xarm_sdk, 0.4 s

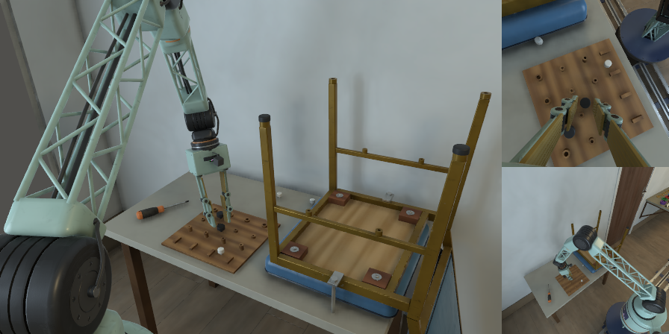R 692 -328 62, -24 -5 -97, -21 98 0, 38. Base. Camera -447 -189 803, 87 -20 -44, -25 -97 -6
arm.set_servo_cartesian([692.2, -327.9, 61.7, -180.0, -14.0, -167.9])
arm.set_gripper_position(186)
base.move(0.0, 0.0, 0.0)

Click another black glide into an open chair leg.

arm.set_servo_cartesian([692.3, -328.1, 43.8, -179.9, -13.9, -167.9])
base.move(0.2, 0.1, 0.0)
